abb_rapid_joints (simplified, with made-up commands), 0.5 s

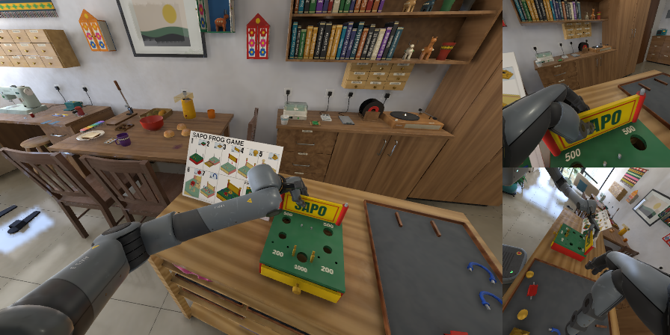R joints -23 78 55 98 117 -104 -53, 363 -539 1162, 1 -1 -100, 53 85 0, 96, tips 17 -13 122, 29 106 123, 6 107 125, -18 106 121. L joints 51 31 -56 101 39 -52 70, 595 -114 1000, -8 -52 -85, -96 26 -6, 5, tips 17 -37 123, 25 -59 125, 6 -59 124, -14 -58 120. Torso joints 690. Base. Head 7 36. Camera 137 11 1461, 81 10 -58, 12 -99 0
T_ROB_R: MoveAbsJ [-22.5,77.7,54.9,97.6,117.1,-104.0,-52.6], v10, fine, tool0;
T_ROB_R: g_MoveTo 96.0;
T_ROB_R: Set_thumb [16.9,-13.0,121.8];
T_ROB_R: Set_index [29.1,106.0,123.5];
T_ROB_R: Set_middle [5.6,106.8,124.9];
T_ROB_R: Set_ring [-17.9,106.5,120.9];
T_ROB_L: MoveAbsJ [50.5,30.7,-56.3,101.0,39.0,-52.3,69.8], v10, fine, tool0;
T_ROB_L: g_MoveTo 5.5;
T_ROB_L: Set_thumb [17.4,-37.0,123.1];
T_ROB_L: Set_index [24.6,-59.5,124.8];
T_ROB_L: Set_middle [5.6,-58.6,124.3];
T_ROB_L: Set_ring [-13.6,-58.0,120.2];
Set_torso [690.0];
Set_base [0.0,0.0,0.0];
Set_head [7.1,35.7];

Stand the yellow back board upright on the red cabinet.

T_ROB_R: Set_thumb [16.9,-13.0,121.9];
T_ROB_R: Set_index [29.5,105.9,123.5];
T_ROB_R: Set_middle [5.6,106.9,124.9];
T_ROB_R: Set_ring [-18.3,106.6,120.9];
T_ROB_L: MoveAbsJ [50.5,30.6,-56.3,101.0,38.9,-52.2,69.8], v10, fine, tool0;
T_ROB_L: g_MoveTo 34.8;
T_ROB_L: Set_thumb [17.4,-21.1,123.1];
T_ROB_L: Set_index [25.9,-73.0,124.8];
T_ROB_L: Set_middle [5.6,-73.0,124.3];
T_ROB_L: Set_ring [-14.9,-72.3,121.2];
